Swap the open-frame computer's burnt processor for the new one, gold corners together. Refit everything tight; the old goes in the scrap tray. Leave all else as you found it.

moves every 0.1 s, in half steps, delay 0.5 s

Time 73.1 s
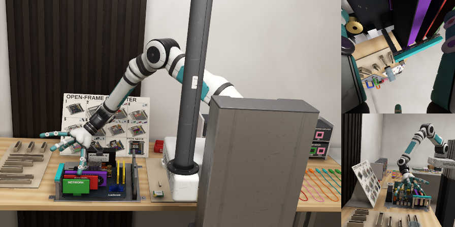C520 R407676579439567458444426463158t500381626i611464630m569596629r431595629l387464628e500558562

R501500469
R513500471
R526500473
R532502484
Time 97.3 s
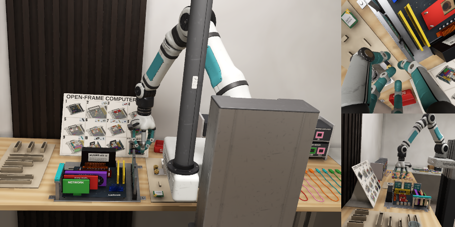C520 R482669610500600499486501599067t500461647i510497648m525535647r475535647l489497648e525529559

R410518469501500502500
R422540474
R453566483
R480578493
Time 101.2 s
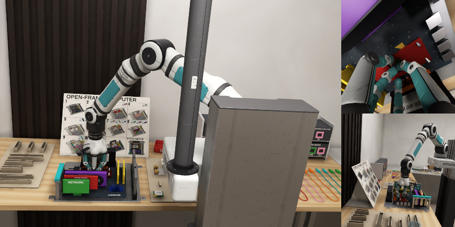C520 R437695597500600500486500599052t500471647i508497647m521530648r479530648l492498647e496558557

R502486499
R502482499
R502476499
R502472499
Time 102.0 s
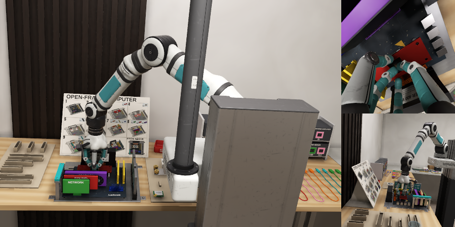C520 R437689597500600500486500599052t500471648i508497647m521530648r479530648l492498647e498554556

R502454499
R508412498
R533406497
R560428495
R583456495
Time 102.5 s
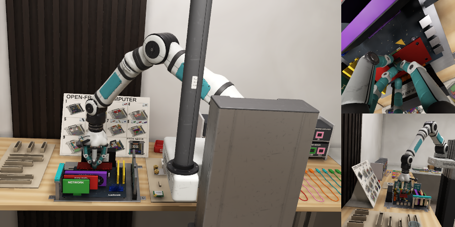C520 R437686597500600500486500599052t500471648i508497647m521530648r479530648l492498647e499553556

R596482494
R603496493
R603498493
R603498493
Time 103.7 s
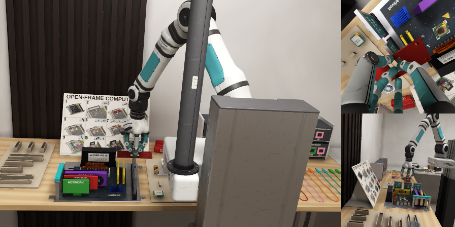C520 R482668594500600500486500599052t500471648i508497647m521530648r479530648l492498647e526524550

R569556495
R539578496
R515586498
R504582500
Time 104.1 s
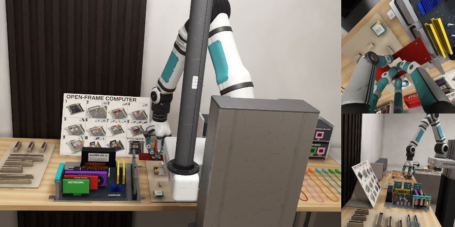C520 R504668593500600500486500599052t500471648i508497647m521530648r479530648l492498647e536519549

R502568499
R502542496
R502520499
R502510499
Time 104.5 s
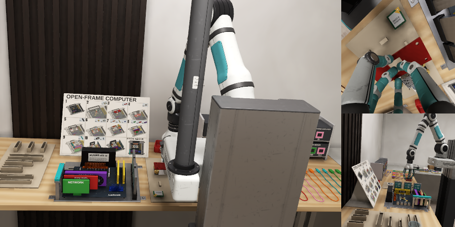C520 R518681592500600499485501599052t500471648i508497647m521530648r479530648l492498647e536526561

R502510499
hold
R502500499
hold
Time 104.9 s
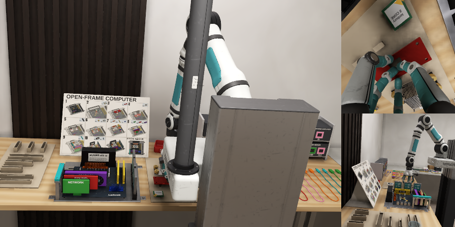C520 R519694592500600500485500599052t500471648i508497647m521530648r479530648l492498647e532533568

hold
Rt500490499m504506500r496506500
Rt500493498
Rt500493497r496505499
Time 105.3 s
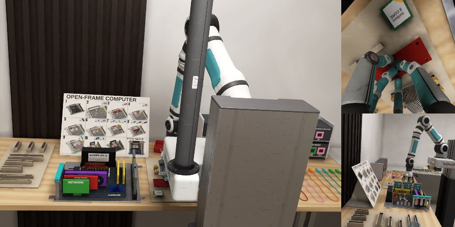C520 R519696592500600500485500599052t500470648i508497647m520530648r479529648l492498647e531535570

Rt500492500m503504500r497505500
Rt500496501m501501499r499502499
Rt500499502m501499499r499500500
hold
Rr500499500
hold
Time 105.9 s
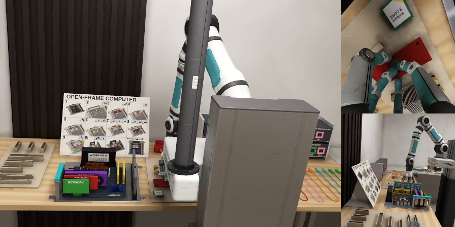C520 R519696592500600500485500599063t500464645i508497647m524534648r476534648l492498647e531535570

hold
R502452499t500504500i513496500m497496500r503496500l487496500
R501406497t500508500m495493500r505493500
R495388496t500510500m493491500r507491500
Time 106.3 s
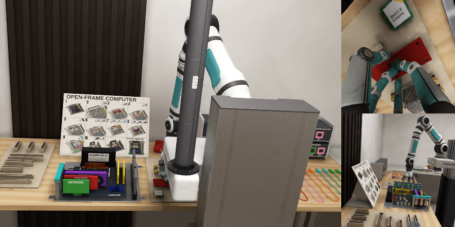C520 R519696592500600500485500599067t500461647i508497647m525534647r475535647l492498647e531535570

R481398499t500511499m493491499r507491499
R448424503t500506499m493490499r507491499
R417454505t500505500m496495500r504495500
R396480505t500504500m497496500r503496500
R392494505m497497500r503496500
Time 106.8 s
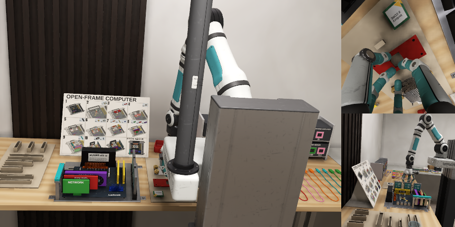C520 R518686592500600500485500599060t500465647i515495646m523531647r477532647l485495646e535527563

R394498504t500502499i495502498m497495498r503495498l505501498
R395498506499502503500t500501500i499500500m499499500r501499500l500499500
R394498504i501500500m500499500r501499500
R394498504501500502500i502499501l498499501
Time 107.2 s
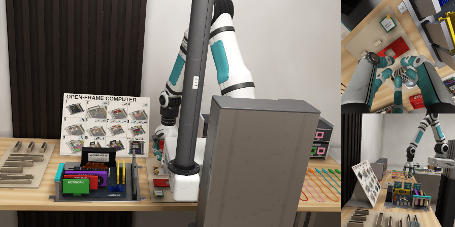C520 R505669593501600500486500599035t500475646i521493647m515521647r484522647l479494647e534520551

R394496504
R394498504
R394498504
R396502505
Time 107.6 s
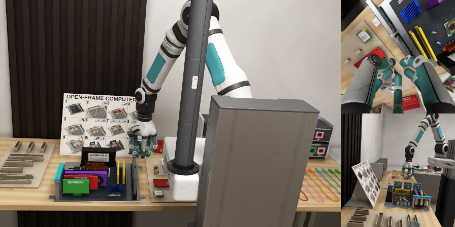C520 R481669595501600500486500599028t500478646i519494646m513518646r487518646l481494646e523526552

R407524504
R425552502
R456576500
R486586499
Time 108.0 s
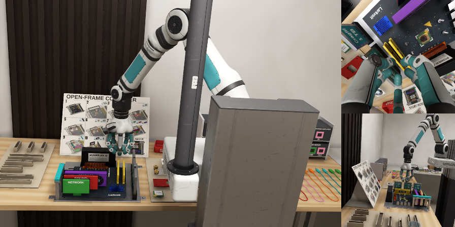C520 R457669596501600500486500599028t500478646i521493647m513518647r487518646l480493647e512535552

R502556499
R504518500
hold
hold
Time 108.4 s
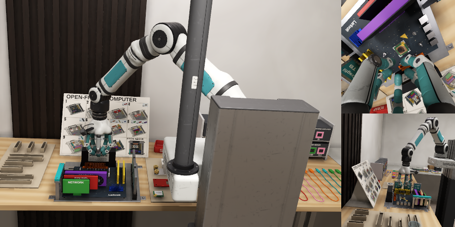C520 R438677598501600500486500599028t500478646i521493647m513518647r487518646l480493647e500549555

R502524499500502500500
R502546496
R502538496
R502516499
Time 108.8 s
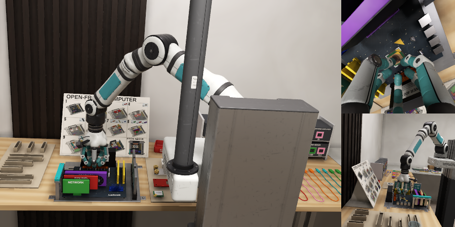C520 R437687598500600500486500599028t500478646i521493647m513518647r487518646l480493647e498554557

R503506498
R503506498
R502506499
R502506499
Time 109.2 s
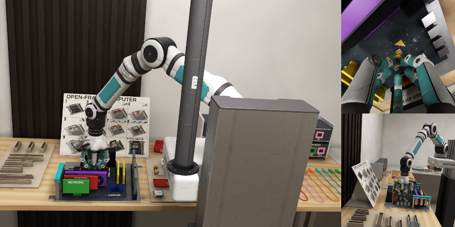C520 R437693598501600500487500599028t500478646i521493647m513518647r487518646l480493647e497558558

hold
hold
Rt500501500m499499500r500499500l502501500
Rt500504500m497496500r502496500l505502500
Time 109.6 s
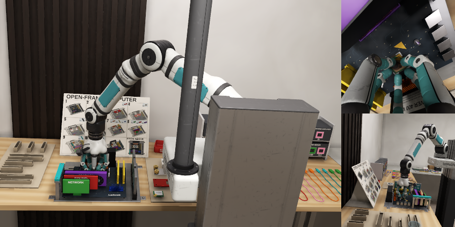C520 R437696598500600500487500599028t500478646i521493647m513518647r487518646l480493647e496560558

hold
Rt500504500m497496500r503496500l501501500
Rt500500499i497501498m498498498r502498498l503501498
Rt500502499i494502498m497496497r503496497l506502497
Rt500502498i495502498
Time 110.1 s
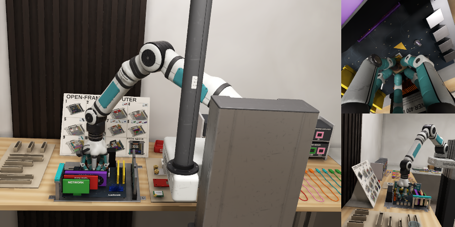C520 R437697598500600500487500599026t500479646i521493647m513517647r488517646l480493647e496560558

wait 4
R502498499
hold
hold
hold
R501496497
hold
R502496499
R502494499
R502492499
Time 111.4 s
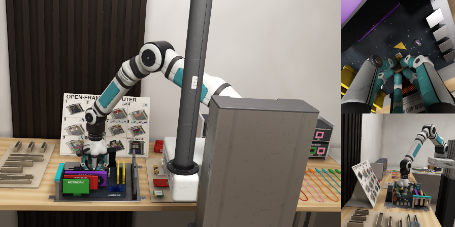C520 R437697598500600500487500599022t500481646i520494647m510516646r488516647l482494647e496560558

R502488499
R503486498
R503482498
R503472498
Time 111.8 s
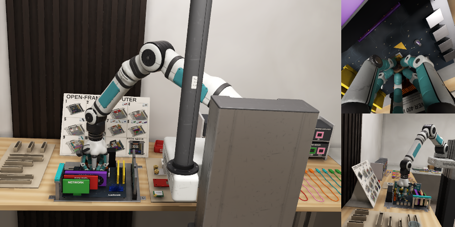C520 R437696598500600500487500599022t500480646i520494647m510516646r488516647l482494647e496560558

R502464499
R502472499
hold
hold
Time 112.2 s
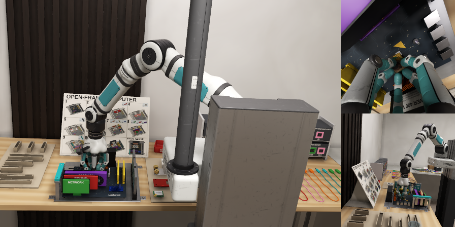C520 R437694598500600500487500599022t500480646i521494647m510515646r489515646l483495647e497558558

hold
R502452499
R506408503500502500500
R525400523
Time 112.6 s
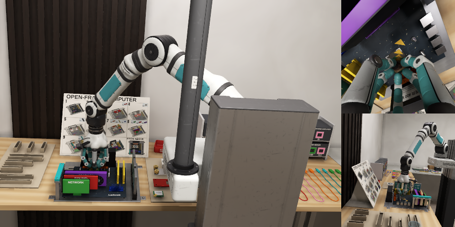C520 R437689598500600500487500599022t500480646i521494647m510515646r489515646l483495647e498555557

R545424545500504500500
R562458566500506500500
R571484577499506498500
R575498581499504498500
R575498581500504500500
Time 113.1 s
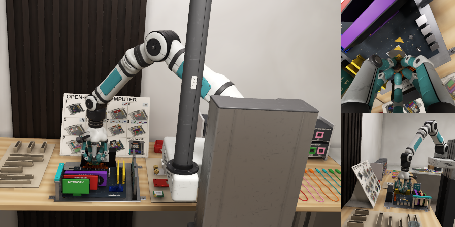C520 R437679598500600500488500599022t500480646i521494647m510515646r489515646l483495647e501549555

R574498579500506500500
R574498579502506499500
R574498579502506499500
R574496579501506502500
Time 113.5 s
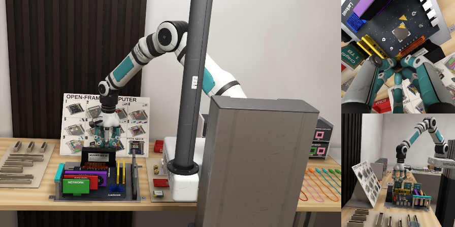C520 R452669614500600500491501600022t500480646i521494647m510515646r489515646l483495647e512542562

R574498579501506502500
R575498581502506499500
R574498579502506499500
R574496579502506499500
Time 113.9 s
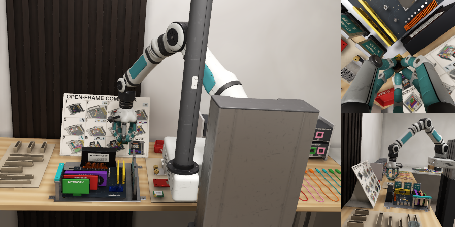C520 R468669631500600499495501600022t500480646i521494647m510515646r489515646l483495647e519544570

R574498579500506500500
R574498579500506500500
R574498579502506499500
R572500579502504499500
